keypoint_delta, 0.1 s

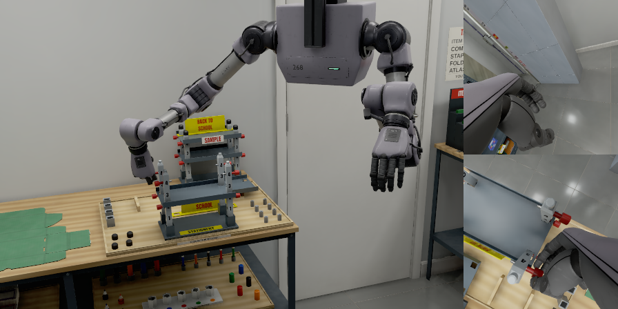R -320 667 1867, 1 59 81, 18 79 -58, 14, tips 15 32 124, 22 60 126, 5 60 125, -12 43 56, -28 40 51. L 352 488 1241, 0 100 0, 47 0 88, 38, tips 15 -21 124, 23 -73 125, 5 -73 125, -13 -74 122, -34 -74 109. Base. Camera 1738, -1 31 95, 100 4 0

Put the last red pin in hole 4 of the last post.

R501500501499496502501503497t500500500i500500500m500500500r500500500l500500500 L500500500502500504498500496t500501500i500500500m500500500r500500500l500500500
